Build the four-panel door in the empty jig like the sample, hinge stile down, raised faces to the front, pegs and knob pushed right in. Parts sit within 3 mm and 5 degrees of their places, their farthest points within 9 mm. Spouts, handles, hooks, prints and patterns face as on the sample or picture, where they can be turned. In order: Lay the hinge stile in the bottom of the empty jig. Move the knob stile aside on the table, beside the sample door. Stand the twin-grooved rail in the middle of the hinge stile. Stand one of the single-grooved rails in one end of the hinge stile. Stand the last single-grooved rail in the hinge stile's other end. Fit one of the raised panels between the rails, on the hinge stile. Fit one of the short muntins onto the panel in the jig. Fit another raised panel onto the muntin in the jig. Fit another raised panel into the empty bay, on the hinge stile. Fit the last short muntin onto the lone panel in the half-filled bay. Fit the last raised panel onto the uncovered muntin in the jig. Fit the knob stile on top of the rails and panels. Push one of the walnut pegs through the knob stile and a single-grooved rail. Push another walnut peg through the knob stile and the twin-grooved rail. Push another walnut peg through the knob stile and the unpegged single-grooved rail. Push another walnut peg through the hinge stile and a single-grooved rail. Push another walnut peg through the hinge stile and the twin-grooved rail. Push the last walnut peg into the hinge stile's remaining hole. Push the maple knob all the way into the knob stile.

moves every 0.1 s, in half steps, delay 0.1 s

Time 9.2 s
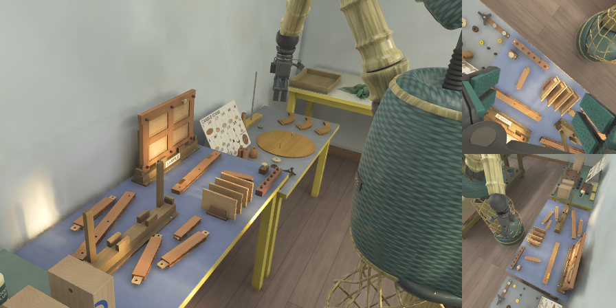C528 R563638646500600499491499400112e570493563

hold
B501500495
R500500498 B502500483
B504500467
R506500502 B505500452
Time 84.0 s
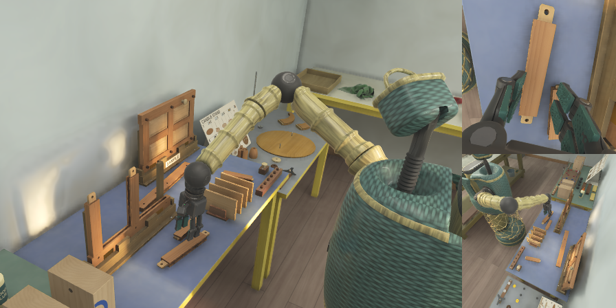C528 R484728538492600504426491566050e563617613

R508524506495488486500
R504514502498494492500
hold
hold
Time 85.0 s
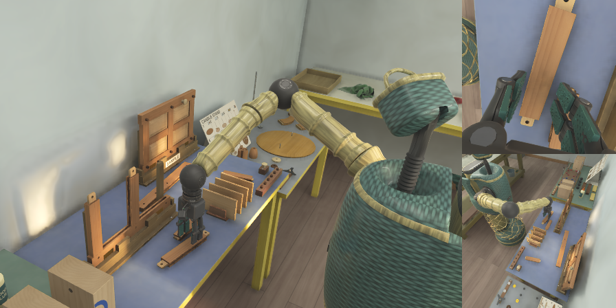C528 R485734539500600500420500561050e562625617

R500538498
R500538500
R500530500
R500520498
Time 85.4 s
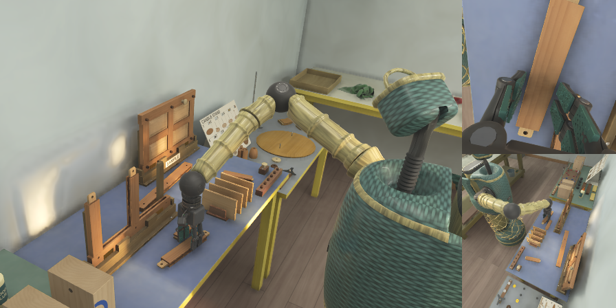C528 R485741539501600500420500561050e559628616

R500510500
R500504500
hold
hold
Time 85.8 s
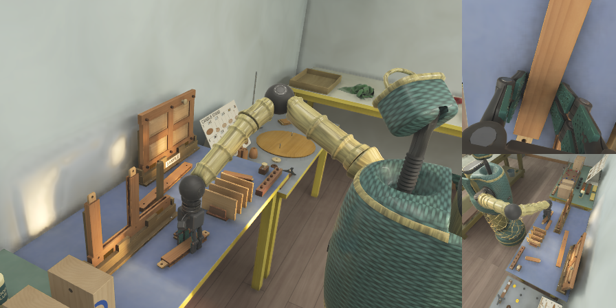C528 R485744539500600500420500561050e558630616

hold
R500498500500498500477
hold
R500500500500500500500
hold
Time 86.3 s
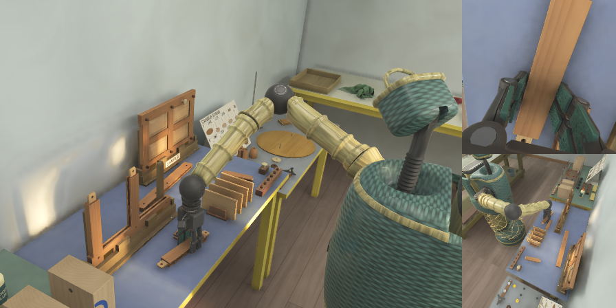C528 R485744539500600500420500560041e559630616

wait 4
R500496500
R500490500
R500476500500502502500
R500462500502504504500
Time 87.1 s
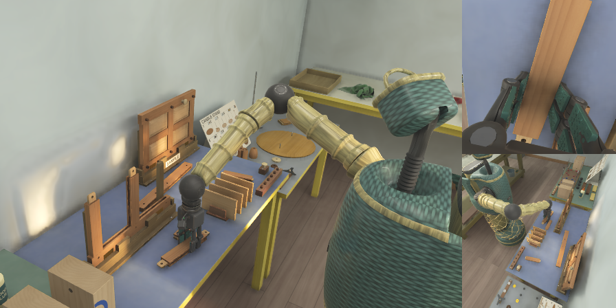C528 R485743539500600500420500560041e559629616

R500456502505512512500
R496460504509520520500
R496462508511522523500
R495462512509524526500
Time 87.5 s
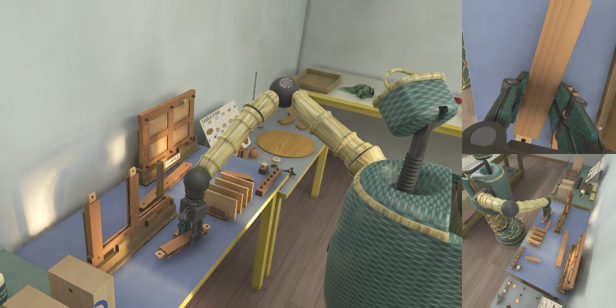C528 R485735540492600504426491567041e562621615

R495464514507524528500e524458497
R495466518507522528500
R493466520507522528500
R493464518506524528500
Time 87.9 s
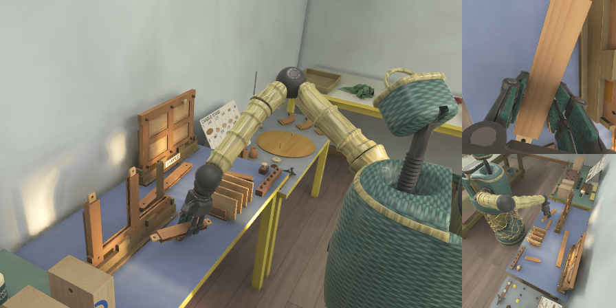C528 R484727543474596513443473577041e567611614

R493466518504522528500
R493468522504522530500
R491470525502522530500
R491468523502520530500
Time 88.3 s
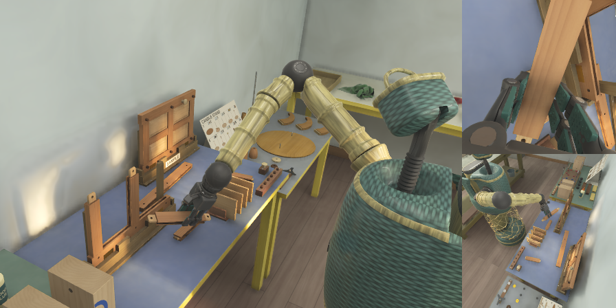C528 R482720548457587522464461585041e572605613

R491470523502520532500e513504515
R491470525500520532500
R489472525498518532500
R489472525498516532500
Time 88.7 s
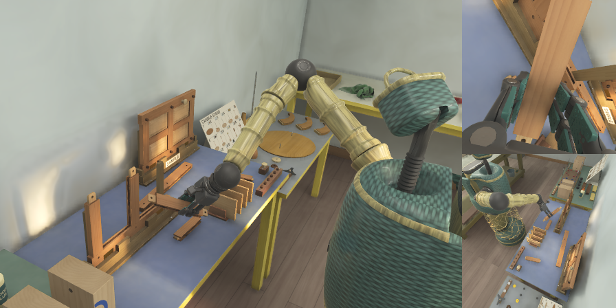C528 R480713553442575530488455588041e575605617

R489472525498516534500
R489472527498516534500
R489474527496514534500
R487476527496512534500
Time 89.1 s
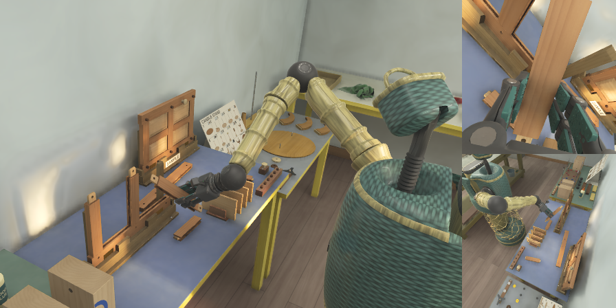C528 R477707559429560537510457590041e577609621

R487476527496512534500
R486476529494512534500
R486478529494510534500
R484480529494510536500
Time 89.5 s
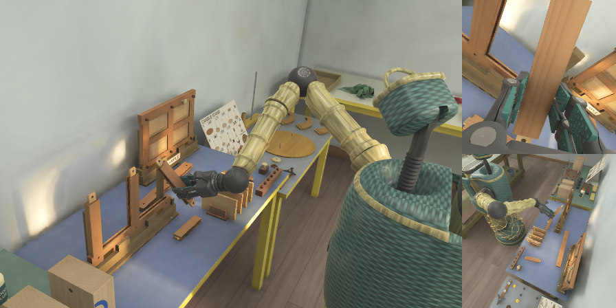C528 R474702565419542541528466590041e579615626

R482482529492508536500
R480486529492506536500
R477490527492504534500
R475494527494504534500
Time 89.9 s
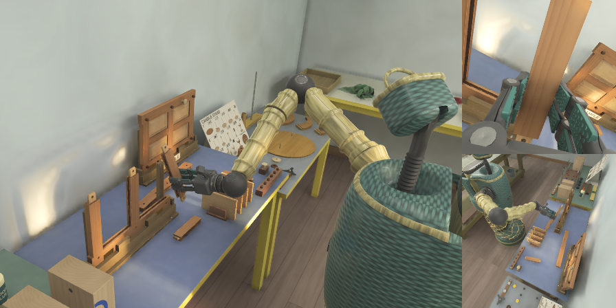C528 R470698571413522545541482589041e580624631

R473502523494502534500
R471510522494500530500
R469514520495500518500
R471516516498500506500
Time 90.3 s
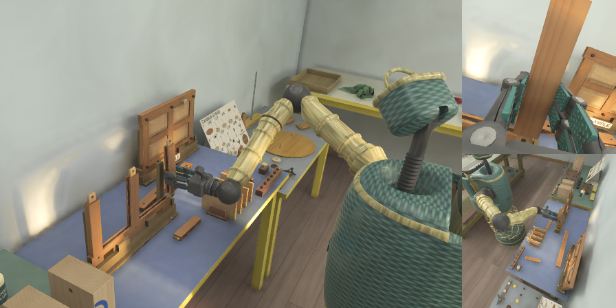C528 R464698577411503546545498589041e578635634

R480510509
R490504505
R496502502
hold
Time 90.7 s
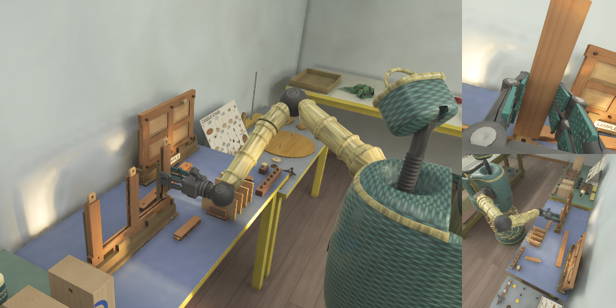C528 R460700580411501546546500589041e576638634

hold
hold
R498504500
R496510500
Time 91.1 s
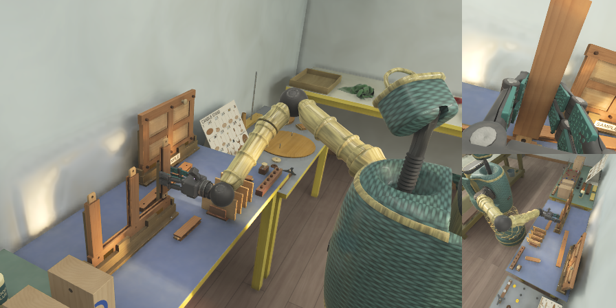C528 R459701580411501546546500589041e576638634

R498518500502502502500
R500522500
R500522500500500500500
R500528500
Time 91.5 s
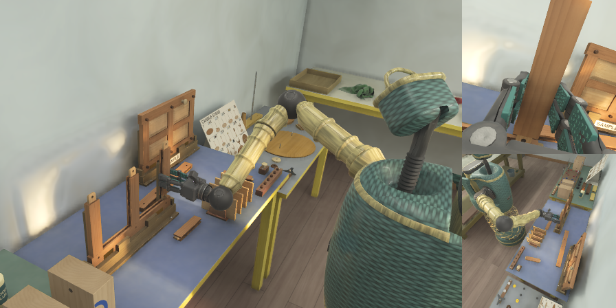C528 R459703580411499546546499589041e574641633

R498528502
hold
hold
hold
R498518500
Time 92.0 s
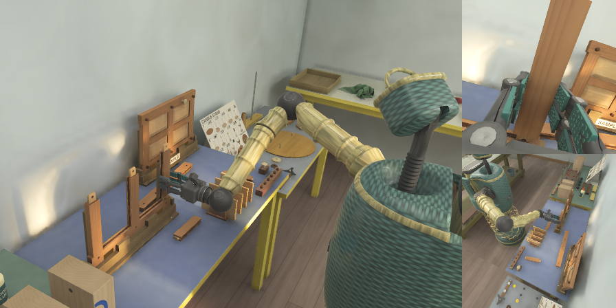C528 R459705580411499546546499589041e573642633

R498524500
R498534500
R500540502
R500538502
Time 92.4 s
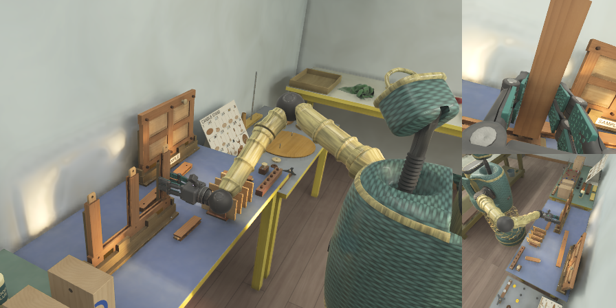C528 R459707580411499546546499589041e573644633

R498530500
R498528500
hold
hold
R498516502
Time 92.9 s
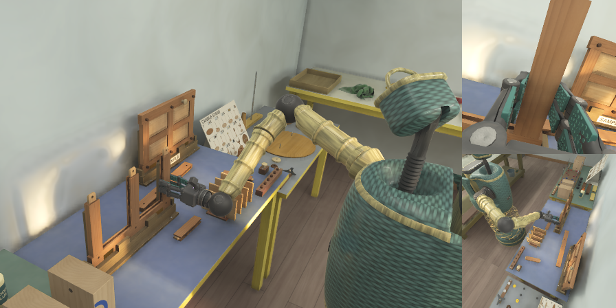C528 R459709580411498546546500589041e572645633

R498506502498500496515
R500502500
R500502500
hold
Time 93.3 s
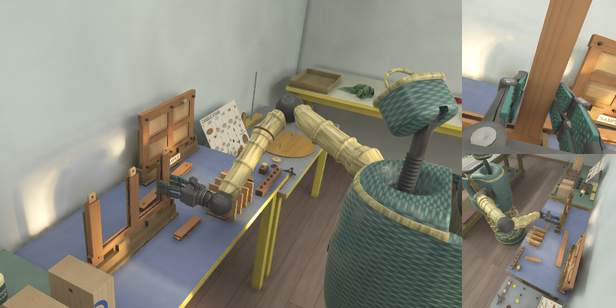C528 R459710580411500546546500589055e572645633

hold
hold
hold
R504500496
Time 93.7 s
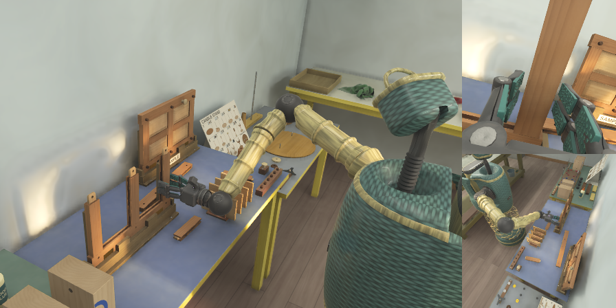C528 R459709580411500546546500589056e573645633

R512500493e500492498
R525500487500500498500
R537498482498500494500
R543500482491500484500
